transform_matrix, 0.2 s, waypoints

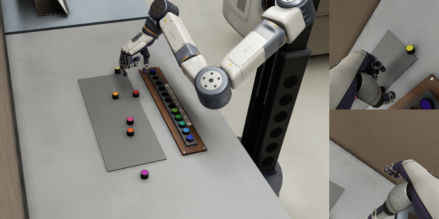R 626 -94 336, 0 0 -100, 100 0 0, 96, tips 15 -12 123, 21 106 124, 4 106 125, -13 107 122, -28 104 102. L 495 34 57, -1 22 -97, -99 12 4, 32, tips 15 -14 124, 15 -80 125, 6 -43 74, -10 -40 66, -22 -39 60. Camera 842 1191 887, -29 -72 -63, -94 33 5
right matrix: 0.000 1.000 0.000 0.626 1.000 0.000 -0.001 -0.094 -0.001 0.000 -1.000 0.336; gripper: 0.096; thumb: 0.015 -0.012 0.123; index: 0.021 0.106 0.124; middle: 0.004 0.106 0.125; ring: -0.013 0.107 0.122; little: -0.028 0.104 0.102
left matrix: -0.122 -0.993 -0.010 0.495 -0.967 0.116 0.225 0.034 -0.222 0.037 -0.974 0.057; gripper: 0.032; thumb: 0.015 -0.014 0.124; index: 0.015 -0.080 0.125; middle: 0.006 -0.043 0.074; ring: -0.010 -0.040 0.066; little: -0.022 -0.039 0.060

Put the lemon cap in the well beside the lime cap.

right matrix: 0.000 1.000 0.000 0.626 1.000 0.000 0.000 -0.094 0.000 0.000 -1.000 0.336
left matrix: -0.156 -0.988 -0.003 0.516 -0.947 0.148 0.285 -0.020 -0.281 0.047 -0.959 0.054; index: 0.016 -0.080 0.125; middle: 0.007 -0.044 0.073; ring: -0.010 -0.041 0.065; little: -0.021 -0.039 0.060
